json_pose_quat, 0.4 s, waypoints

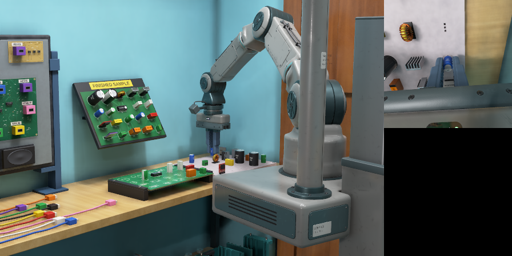R 671 -147 28, -1 0 -100, 97 25 -1, 14. Base. Camera -937 1014 407, 82 -55 -15, -56 -83 0
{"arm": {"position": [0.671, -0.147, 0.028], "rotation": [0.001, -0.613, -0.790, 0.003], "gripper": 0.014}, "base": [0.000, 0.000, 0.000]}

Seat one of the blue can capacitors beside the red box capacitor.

{"arm": {"position": [0.661, -0.133, 0.081], "rotation": [0.006, -0.654, -0.756, 0.003], "gripper": 0.000}}
